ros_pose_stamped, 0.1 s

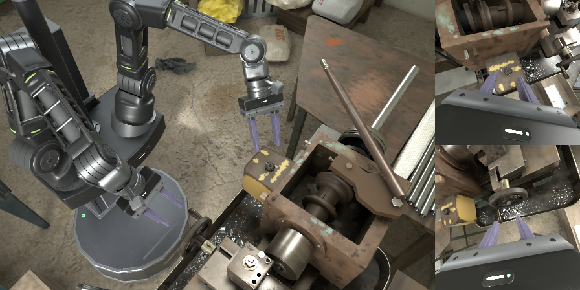R 492 -90 1086, 40 29 -87, 0 -95 -32, 45. L 573 221 1120, 47 -29 -83, -52 -85 0, 50. Camera 823 -312 1912, -37 45 -81, 78 62 0
right_pose: {position: {x: 0.4925, y: -0.0897, z: 1.0862}, orientation: {x: -0.966, y: 0.033, z: -0.204, w: 0.157}}
right_gripper: {position: 0.0448}
left_pose: {position: {x: 0.5729, y: 0.2212, z: 1.1201}, orientation: {x: 0.922, y: -0.260, z: 0.277, w: 0.079}}
left_gripper: {position: 0.0503}

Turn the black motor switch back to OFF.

right_pose: {position: {x: 0.4926, y: -0.0897, z: 1.0863}, orientation: {x: -0.966, y: 0.033, z: -0.204, w: 0.157}}
left_pose: {position: {x: 0.5535, y: 0.2290, z: 1.1375}, orientation: {x: 0.934, y: -0.203, z: 0.287, w: 0.063}}
